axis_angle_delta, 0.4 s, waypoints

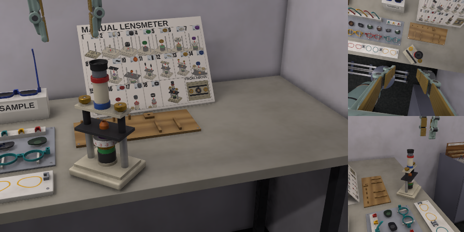R 568 273 378, 2 0 -100, 91 -42 1, 80. Base. Camera 194 -435 547, 61 67 -42, 74 -67 -1

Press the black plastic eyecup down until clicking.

position: -2.8 -1.3 0.4; rotation: 0.09 0.99 0.05 0.7
base: 0.0 0.0 0.0
